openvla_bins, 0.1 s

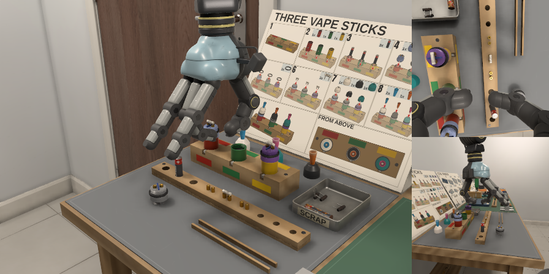R 26 -1 809, 5 95 30, -79 22 -57, 21, tips 0 -23 158, 30 121 160, 0 21 160, -30 123 158. Camera 448, -3 -91 -42

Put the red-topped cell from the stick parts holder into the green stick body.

112 126 135 133 130 131 36 128 128 128 128 128 128 128 128 128 128 128 128
